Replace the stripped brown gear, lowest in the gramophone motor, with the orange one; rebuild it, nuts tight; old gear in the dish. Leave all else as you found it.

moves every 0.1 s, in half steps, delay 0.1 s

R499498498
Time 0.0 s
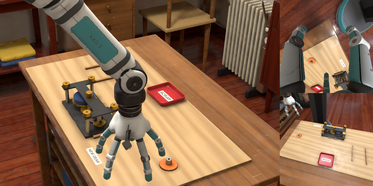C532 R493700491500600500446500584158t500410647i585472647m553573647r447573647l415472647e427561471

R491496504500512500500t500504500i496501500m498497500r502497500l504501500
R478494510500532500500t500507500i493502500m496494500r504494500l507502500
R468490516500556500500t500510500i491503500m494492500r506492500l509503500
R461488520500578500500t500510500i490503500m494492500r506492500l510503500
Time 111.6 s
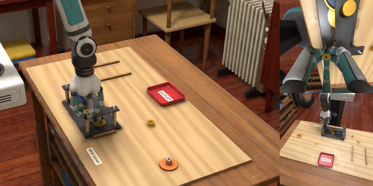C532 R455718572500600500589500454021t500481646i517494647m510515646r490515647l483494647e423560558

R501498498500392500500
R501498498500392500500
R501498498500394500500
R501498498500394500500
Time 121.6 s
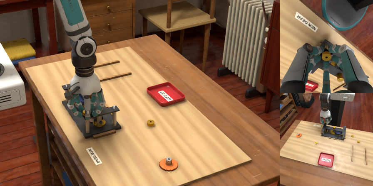C532 R455718572500600500493500600034t500475646i523493647m515520646r485520647l476492647e423559557

R501498498500608500500
R499498498500608500500
R498498499500608500500
R498498499500606500500
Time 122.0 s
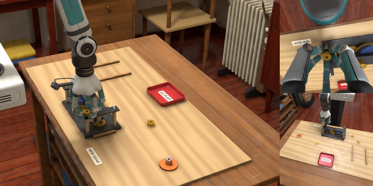C532 R455717571500600500567500574034t500475646i523493647m515520646r485520647l476492647e423559557

R501500498500606500500
R499500498500608500500
R499498498500608500500
R499498498500606500500
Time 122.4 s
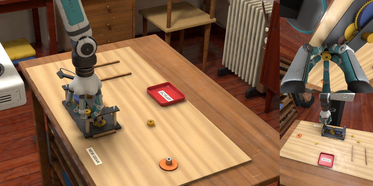C532 R455718572500600500600500504034t500475646i523493647m515520646r485520647l476492647e423560558

R501498498500606500500
R501498498500608500500
R499498498500608500500
R499500498500608500500t500502501i497501500m499498500r502498500l503501500
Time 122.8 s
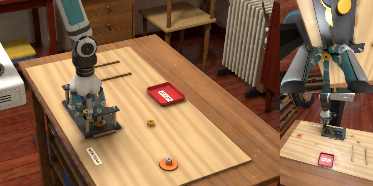C532 R456717572499600500573500431034t500475646i523493647m515520646r485520647l476492647e423559557

R499500498501608498500t500504501i495501500m497496500r503496500l505502500
R499498498501602498500t500504500l505502500
R499498498500586500500t500506500i495501500m497496500r503496500l506502500
R499498498500564500500t500506500i495502500m497496500r503496500l506502500
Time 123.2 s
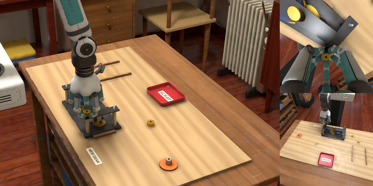C532 R456717572500600500505500400027t500479647i519493647m512517647r488517647l480494647e423559557

R499498498500532500500t500501500i500501500m497496500r503496500l501500499
R499500498500500500500m497496500r500500499
R501500498500466500500t500508496i489504495m495493496r506491495l512502495
R501500498500438500500t500518491i477508487m488484488r512482487l523507487
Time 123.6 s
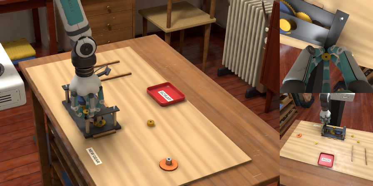C532 R455717571500600500489500401023t500479647i520493647m510515647r489516647l481494647e423559557

R498498499500414500500t500523487i470510480m485478481r518476481l530510480
R499498498500400500500t500523486i470509479m485477480r519476479l531510478
R499498498500394500500t500524485i469510477m483474477r520474477l533509476
R499498498500392500500
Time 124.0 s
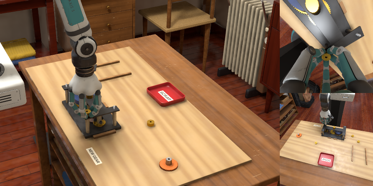C532 R456718572500600500552500414019t500482647i517493647m510514646r489514646l483496647e423559558

R499498498500392500500
R499498498500394500500l532508477
R499498498500394500500
R499498498500392500500
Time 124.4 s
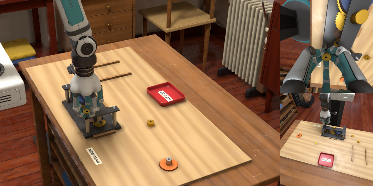C532 R456718572500600500597500477019t500482647i517493647m510514646r489514646l483496647e423559558

R499498498500392500500
R499498498500392500500
R499498498500394500500
R499498496500394500500
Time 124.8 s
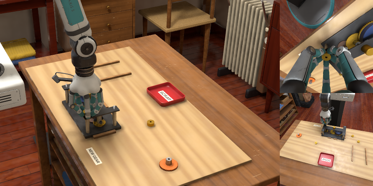C532 R456718572500600500584500554019t500482647i517493647m510514646r489514646l483496647e423559558

R499498496500392500500
R499498498500392500500
R499498498500394500500i469512476r520475477l532507477
R499498496500394500500
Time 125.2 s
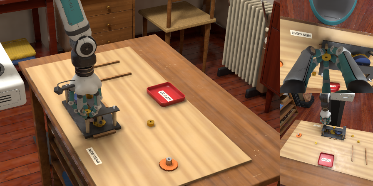C532 R455718572500600500520500598019t500483647i517493647m510514646r489514646l483496647e423559558

R499498496500392500500
R499498498500392500500
R499498498500394500500
R499498498500396500500
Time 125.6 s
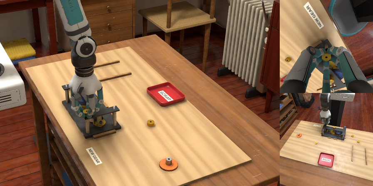C532 R455717572500600500444500583019t500483647i517493647m510514646r489514646l483496647e423559558

R499498498500398500500
R499496498500398500500
R499496498500398500500
R499496498500410500500
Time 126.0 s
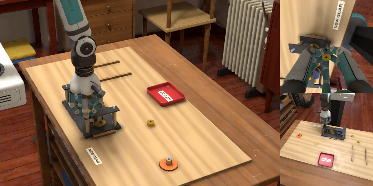C532 R455717572500600500402500521019t500483647i517493647m510514646r489514646l483496647e423559557

R501496498500428500500m482474476r521475477l532506477
R501498498500458500500
R499498498500484500500
R499498498
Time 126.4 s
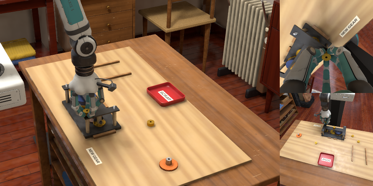C532 R456717572500600500402500479019t500483647i517493647m510514646r489514646l483496647e422559557

hold
hold
R499488498
R501474498502502501500
R503466497502518501500
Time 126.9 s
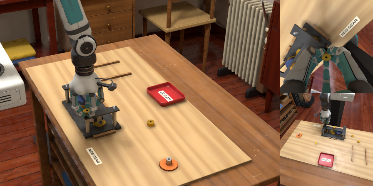C532 R456716572500600500403500477019t500483647i517493647m510514646r490514646l483496647e421559557

R512464495500542500500r521476477l532505477
R537474494500570500500
R565486492500594500500
R586500491500606500500
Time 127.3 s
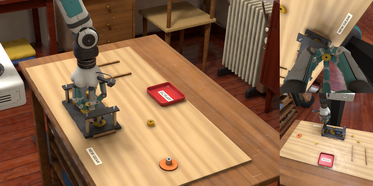C532 R459710571500600500400500507019t500483647i517493647m510514646r490514646l483496647e417556554

R593510489500610500500
R593522489500612500500
R590530490498612499500
R584542491498610499500
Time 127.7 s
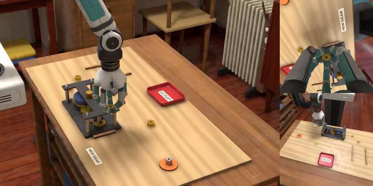C532 R476711570500600500429500570019t500483647i517493647m510514646r490514646l483496647e428562554

R577552491501610498500i470513477m481474476l532504478
R565564492501606498500
R550574493501596498500
R530572496500570500500
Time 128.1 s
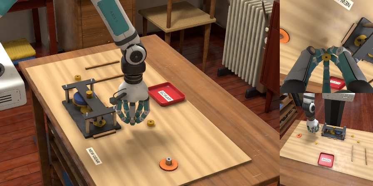C532 R495723568500600500512500599019t500483647i517493647m510514646r490514646l483496647e444574555

R513560498500540500500
R502540499499516498500
R498522499t500519489i475511482m484478482r518480483l526505483
R498508499501500498500t500507497i490505495m493491495r507492495l511502495
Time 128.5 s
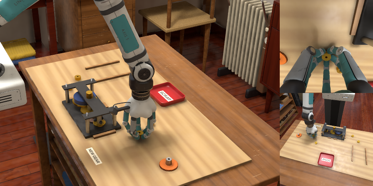C532 R500737567499600499546501589019t500483647i517493647m510514646r490514646l483496647e453584556

Rt500499500i500500501m500500501r500500501l500499500
Ri501500500m500501500r500501500
Rt500500499m500500499r500500499l500500499
Rt500500499i500500499m500500499r500500499l500500499
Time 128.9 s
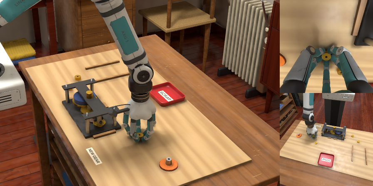C532 R500738567500600500546500589023t500480647i518493648m511515648r488516648l481495648e453585557

Rt500498499i502499499m501501499r499501499l498499499
Rt500494499i506498499m504505499r497505499l494497499
Rt500491499i509498499m506508499r494508499l491496499
Rt500494500i507499500m505506500r496506500l493497500
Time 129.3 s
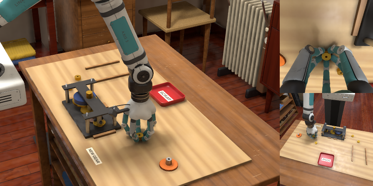C532 R500738567500600500546500589027t500478646i521492647m512517646r487517646l479494647e453585557

Ri503500500l496498500
Rm501501501r500500501
hold
hold
R498482499
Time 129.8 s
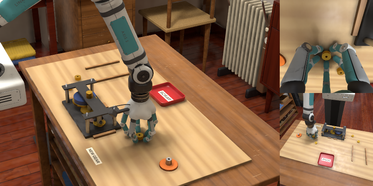C532 R500738567500600500546500589041t500472646i527491646m517523647r484523647l473491646e453585557

R498462499t500501500i499501500m499499499r501499499l501500500
R496442501t500502499i497501499m498497498r502496498l503501499
R488430505t500508497i489504496m492490495r508489495l511503496
R472420519t500501500i499500500m499499500r500500501l501500500
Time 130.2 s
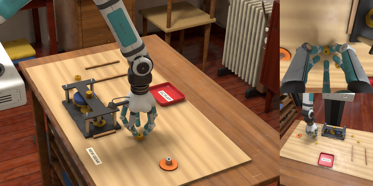C532 R499729568501600500546500589037t500473646i525492646m516521646r485520646l474492646e449580556

R453420532t500504498i493502497m496495498r504495497l506502497
R437428544t500497502i505498502m503504503r496505502l496499502
R426442554
R421454558t500497502
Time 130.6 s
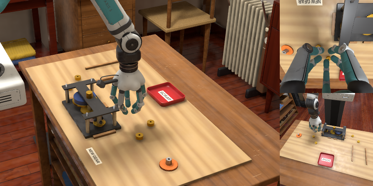C532 R489713576501600500546500589030t500476645i521493645m513518645r487518645l478493645e436567557

R416464559
R414472561m501501500
R413480563
R414488561
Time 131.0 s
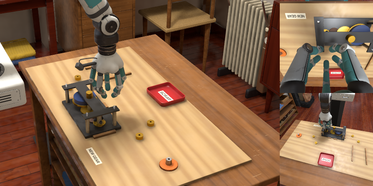C532 R471706589501600499546500589036t500474647i525492646m515521647r485521646l475492646e422560561

R421498557
R442508542
R464514523
R485510508
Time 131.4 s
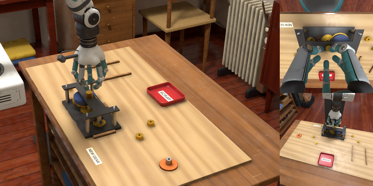C532 R456706600501600499546500589037t500474647i525492646m516521646r485521646l475492646e414557565

R496502501
hold
hold
R499512498
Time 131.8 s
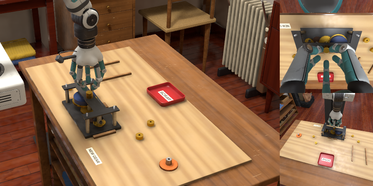C532 R455707601500600500546500589037t500474647i525492646m516521646r485521646l475492646e414558567

R499528498
R501538498
R501540498
R499532498
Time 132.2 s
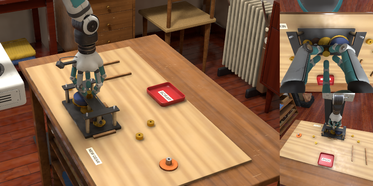C532 R455714601500600500546500589037t500474647i525492646m516521646r485521646l475492646e417560570

R499518498
R499506496
hold
hold
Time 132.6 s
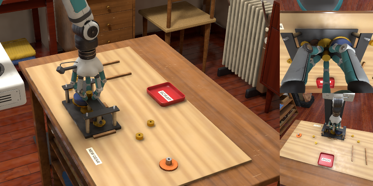C532 R455718601500600500546500589037t500474647i525492646m516521646r485521646l475492646e421563572

Rt500502500i499500500m499499500r500500501l500500501
R499500498t500505500i496502500m497496500r502497500l504501500
Rt500505500r503497500l504501500
Rt500505500i496502500m497496500r503496500l505502500
Rt500505500i496501500m497496500r503496500l504502500
Rt500505500i496501500m497496500r503496500l504502500
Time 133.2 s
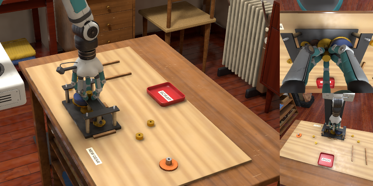C532 R455718601500600500546500589028t500479647i522493646m513518647r487518646l479493646e421563572

Rt500505500i496501500m497496500r503496500l505501500
Rt500501500i496501500m500499500r503496500l505501500
Ri496501500r500500499l500500499
Rt500506498i495502498m495494497r504494497l506502497
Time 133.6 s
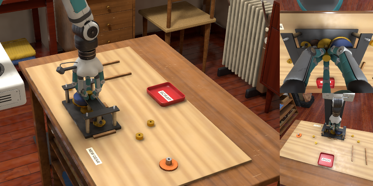C532 R455718601500600500546500589022t500482648i518494647m512515647r489515648l483494647e421563572

Rt500515492i484505490m488484489r511484489l518506489
Rt500522487i474509481m482475480r518475481l528509481
Rt500524484i471510477m480473476r520473476l531510477
Rr519474477l530510478
Ri472509479l529510478
hold
Rm480474477
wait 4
R501496498
hold
hold
R499496498
R499490498
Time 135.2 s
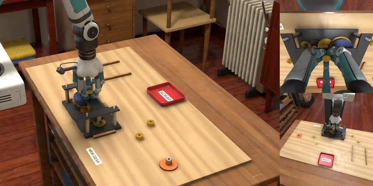C532 R455718601500600500546500589018t500484647i515495646m510514646r490514646l484495646e421563572

R499478498
R499462498
R500450500
R501446511
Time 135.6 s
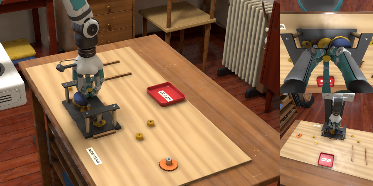C532 R455716601500600500546500589018t500484646i515495646m510514647r490514646l484495646e418561570

R504454530
R508470559
R513486587
R514496604
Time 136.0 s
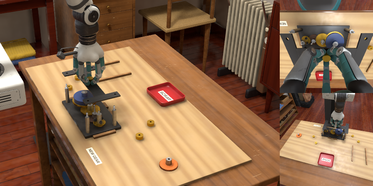C532 R456706608500600500546500589018t500484646i515495646m510514647r490514646l484495646e414559569

R515502608
R513506608
R513510606
R514514604m479475477r520475477l529509479
